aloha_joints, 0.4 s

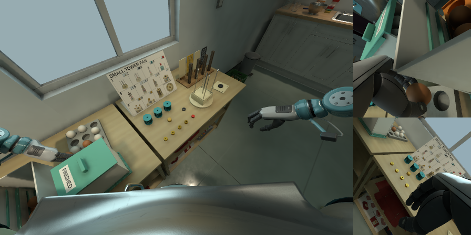R joints 2 104 -26 119 129 -31 -63, 341 -353 253, 3 2 -100, 51 86 3, 25, tips 15 27 125, 21 67 125, 5 67 125. L joints 2 59 1 67 97 -94 -136, 309 509 112, 23 -7 -97, 32 95 1, 35, tips 15 -22 124, 21 -72 125, 4 -71 125. Torso joints 409. Base. Head -3 55. Camera 110 -4 675, 57 -3 -82, -5 -100 0
[0.043, 1.031, 0.020, 1.173, 1.691, -1.639, -2.374, 0.36, 0.015, -0.022, 0.124, 0.021, -0.072, 0.125, 0.004, -0.071, 0.125, 0.028, 1.809, -0.453, 2.082, 2.250, -0.545, -1.096, 0.26, 0.015, 0.027, 0.125, 0.021, 0.067, 0.125, 0.005, 0.067, 0.125, 0.409, 0.000, 0.000, 0.000, -0.054, 0.958]

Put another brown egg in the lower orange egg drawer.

[-0.514, 1.094, 0.610, 1.557, 1.854, -1.632, -2.069, 0.21, 0.015, -0.032, 0.122, 0.021, -0.065, 0.124, 0.004, -0.068, 0.124, 0.028, 1.810, -0.454, 2.083, 2.252, -0.544, -1.097, 0.27, 0.015, 0.026, 0.124, 0.021, 0.067, 0.125, 0.005, 0.067, 0.125, 0.409, 0.000, 0.000, 0.000, -0.054, 0.958]
